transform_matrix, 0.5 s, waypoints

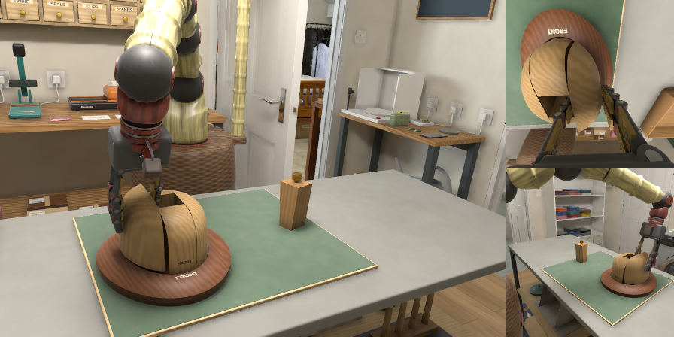R 723 -78 120, -30 -12 -95, 36 -93 0, 50. Base. Camera 1430 21 453, -94 15 -32, 14 99 6
matrix: 0.884 0.360 -0.300 0.723 0.339 -0.933 -0.120 -0.078 -0.323 0.004 -0.947 0.120; gripper: 0.050
base: 0.000 0.000 0.000

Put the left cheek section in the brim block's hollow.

matrix: 0.881 0.360 -0.307 0.721 0.338 -0.933 -0.124 -0.072 -0.331 0.006 -0.944 0.112; gripper: 0.040
base: 0.000 0.001 0.000
